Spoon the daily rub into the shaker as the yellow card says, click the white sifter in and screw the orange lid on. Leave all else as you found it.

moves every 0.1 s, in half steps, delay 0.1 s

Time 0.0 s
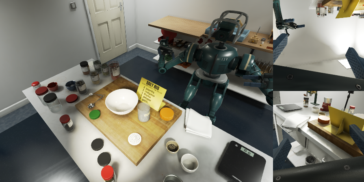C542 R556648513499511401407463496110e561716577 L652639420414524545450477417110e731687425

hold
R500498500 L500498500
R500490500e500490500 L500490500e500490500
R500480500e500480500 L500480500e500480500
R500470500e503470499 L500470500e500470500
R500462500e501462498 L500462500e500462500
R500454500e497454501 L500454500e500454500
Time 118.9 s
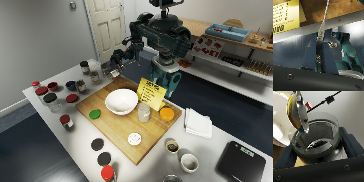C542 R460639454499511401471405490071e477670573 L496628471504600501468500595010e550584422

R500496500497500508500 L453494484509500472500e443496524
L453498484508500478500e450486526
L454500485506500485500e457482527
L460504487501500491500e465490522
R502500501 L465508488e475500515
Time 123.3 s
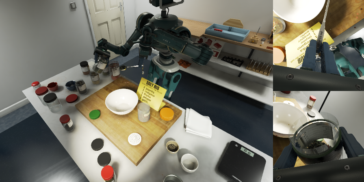C542 R434631470508527404422441477071e464659573 L502623439478598502502499600010e581594417

R429490599505504475500 L518534410499526502500
R433498604507504476500 L520538412499526502500
R441504607507502476500 L523538414499526502500
R445514608507502476500 L525540415498528503500
R450524609507504476500 L526544416498528503500
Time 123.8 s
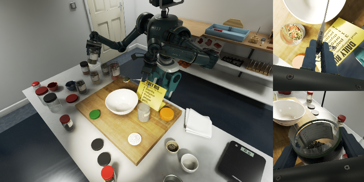C542 R415629497512530405410463477071e457656587 L507633415478597508526498596010e590600418

R454534609508504474500 L531546417499528502500
R461544606508504474500 L533546421497528501500
R467556601507504476500 L534548422497528501500e503502502
R470568596507504476500 L538548424498528503500
R478578589505502479500 L538546427497528505500
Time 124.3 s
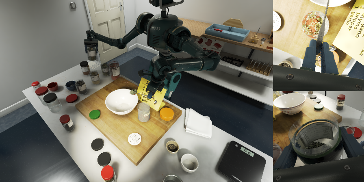C542 R404639526516533407403486479071e457655603 L515645394479597513551499586010e593603419

R486588580504502483500 L538546434491530506500
R492600568504502491500 L528534449477528513500
R498606557503500495500 L517520465462524520500
R502606543 L504504481447522527500
R502600528500500500500 L495494489440520534500e585514542
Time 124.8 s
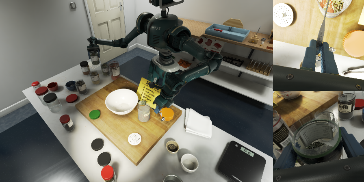C542 R400664546519534408402500480071e462658612 L523655378473596504570517569010e598605421

R501584516e507512500 L492490494437518539500e588520548
R502566508e503506495 L492490497437518539500e580522553
R499542504 L492488502437520539500
R500526500 L495490504438522540500
R500510500 L493488503442526542500
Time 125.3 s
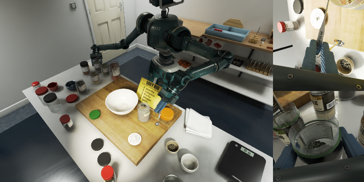C542 R401684551519534408402500480071e464661612 L521654376441571462565570530010e619609433

L493488503444530542500
L492490502446530540500
L492490502448530540500
L494488505449532543500
L495488507447532541500
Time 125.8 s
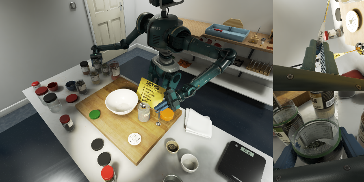C542 R401685551519534408402500480071e464661611 L519651377412521458534591474010e625609438

L497486508446532543500
L497486508447532541500
L499488509450530541500
L500488510451530539500e379516443
L500490510460526533500e401532464
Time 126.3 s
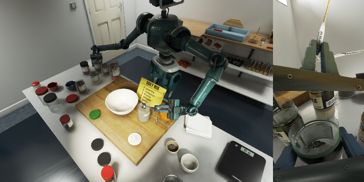C542 R401685551519534408402500480071e464661611 L519649379405472489487571431010e605609424

L499496509473518525500e436538483
L501498506487508515500
L499498502495502507500
hold
hold
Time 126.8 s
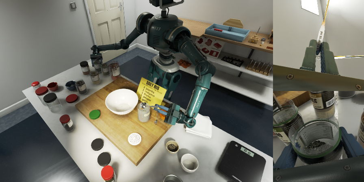C542 R401685551519534408402500480071e464661611 L519648380412455510465550420010e590616418

hold
hold
hold
R500504500500500500518 L500500500501500498500
L499500497510494492500
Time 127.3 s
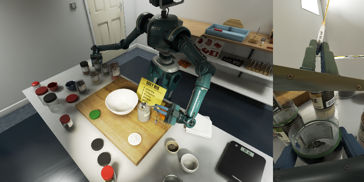C542 R401685551519534408402500480071e464661611 L519647380412454510465550421010e590616418

L499500494520488485500
L498500492536478472500
R500498500 L498502489549470461500
R499494502 L500504490555466455500
R499488504 L501506491559466453500
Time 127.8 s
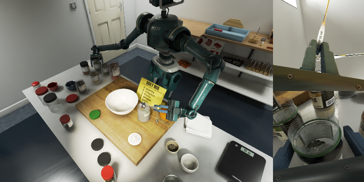C542 R401686551519534408402500480089e464661611 L518648379405473486489573432010e606609424

R497470508 L505508493561466454500
R495452514 L507508493558464455500
R494446513 L509506494548470462500
R493452507501502498500e498494503 L505504503535482473500e526536525
R492458504e494490508 L502502504525488481500
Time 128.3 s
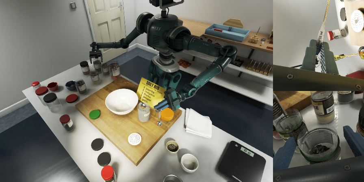C542 R400677554519534408402500480089e464659614 L520649377414525456537591480010e625605437

R493460503500502500500 L502500501521486483500e506542509
R492460504 L503500499521486483500
R489456498500504500500 L502496504526484484500
R480440476503510499500 L499476516536474483500e486504485
R467432448504516501500 L493454532542466485500e474504477
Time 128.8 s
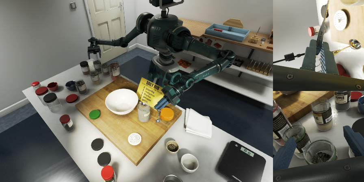C542 R397665554516535408402500483089e462657615 L521649378426549454552585506010e626612439

R461452420504520501500 L481438552541460490500e468494468
R459484401504524501500 L468434571538460494500e453484458
R461516391504524501500 L462442588537460496500
R466528394504524501500 L456450599536460498500
R474534414504520501500 L458462607534462497500
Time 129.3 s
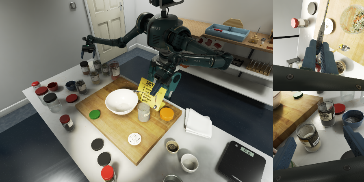C542 R388656533499539408400500501089e457655605 L515634393448571453548570553010e616610430

R483530440503514499500 L459466613533464498500
R491518467 L460470618533464498500
R496508488500504500500 L463476620533464498500
L468480624533466498500e398442479
L472482626533466498500e399440489
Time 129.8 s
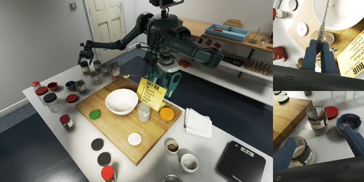C542 R383662518490540409401500511089e457656596 L505625422465585460524549584010e592599419

L476484627533466498500
L478490628533468498500
L481494630533468498500
L487498632533468498500
L492506628533466498500e420458525
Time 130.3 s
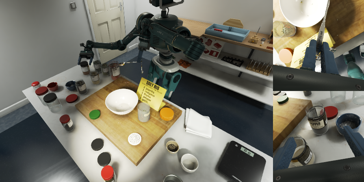C542 R383662518489541409401500512089e457656596 L499621455476594475495524597010e565585419

L495514620531468497500
L497520595526474498500
L500524568521482498500
L501516537513490499500
L500508514507496500500
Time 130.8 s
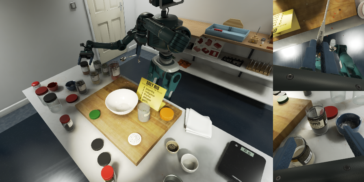C542 R383662519489540409401500512089e457656596 L498624482482598491470503595010e548578424

L499502504
hold
hold
hold
B500499501
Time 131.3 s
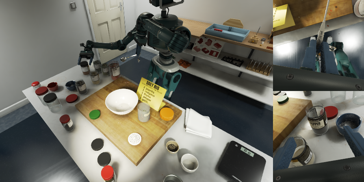C542 R383662519489541409401500512089e457656596 L498625484482598494468500595010e548578424

B502495509
B505488523
B508480539
B511474551
B513470558
